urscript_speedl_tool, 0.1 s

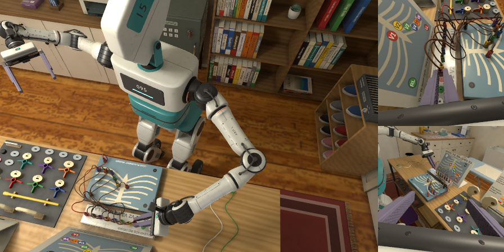R -630 793 711, 50 44 -75, -83 0 -56, 128. L -186 1041 198, -71 70 1, 1 0 100, 11. Base. Camera 1145, 2 84 53, 100 -2 0

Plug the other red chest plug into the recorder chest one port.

speedl(in_tool([0.000, 0.000, 0.000, 0.00, 0.00, 0.00]), a=5) # right
rq_move(0) # right
speedl(in_tool([-0.035, -0.007, 0.023, 0.00, 0.00, 0.00]), a=5) # left
rq_move(255) # left
set_base([0.000, 0.000, 0.00])
